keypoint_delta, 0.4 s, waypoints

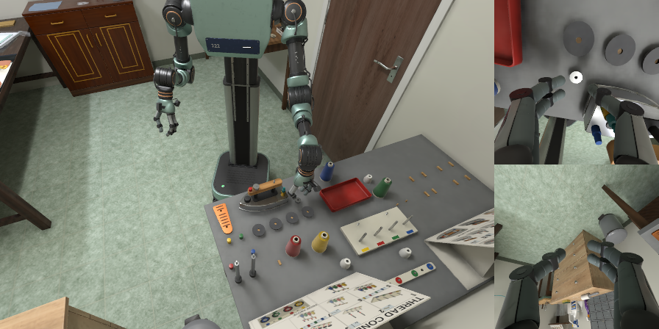R -372 754 847, -15 91 -37, 88 -5 -48, 32, tips 0 -25 145, 12 24 147, -12 24 147. L 216 879 591, 0 100 0, -85 0 -53, 34, tips 0 26 146, 12 -25 147, -12 -25 147. Base. Camera 942, 0 76 65, 100 0 0

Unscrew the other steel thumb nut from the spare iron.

R500500500496500502504500498t500500500i500500500m500500500 L489440499509500520491500482t500491500i500509500m500509500
